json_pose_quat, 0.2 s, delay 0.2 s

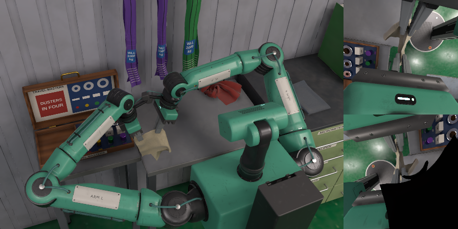R 413 169 206, 1 32 -95, 100 -5 0, 6. L 418 241 187, -2 -29 -96, -100 6 1, 7. Base. Camera -528 549 1282, 65 -30 -70, -39 -92 3
{"right": {"position": [0.413, 0.169, 0.206], "rotation": [0.112, -0.715, -0.681, -0.114], "gripper": 0.006}, "left": {"position": [0.418, 0.241, 0.187], "rotation": [0.108, 0.679, -0.720, 0.098], "gripper": 0.007}, "base": [0.000, 0.000, 0.000]}

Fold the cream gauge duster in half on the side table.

{"right": {"position": [0.412, 0.168, 0.206], "rotation": [0.112, -0.714, -0.681, -0.114], "gripper": 0.005}, "left": {"position": [0.418, 0.240, 0.187], "rotation": [0.108, 0.679, -0.719, 0.098], "gripper": 0.005}}
